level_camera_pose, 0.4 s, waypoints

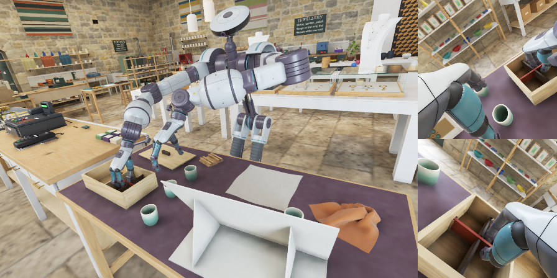R -450 539 838, -2 100 -2, -47 -3 -88, 4, tips 21 43 153, 28 70 154, 6 67 154. L -215 408 795, -1 100 0, 62 0 79, 119, tips 21 14 152, 30 -130 154, 6 -130 154. Base. Camera 1421, -4 39 92, 99 11 0
R388635460498600498453497412004t500500500i500500500m500500500 L446602449499600500562500579119t500500500i500500500m500500500 B500500500

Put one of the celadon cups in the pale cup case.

R388635460498600498453497412025t500491500i501511500m500513501
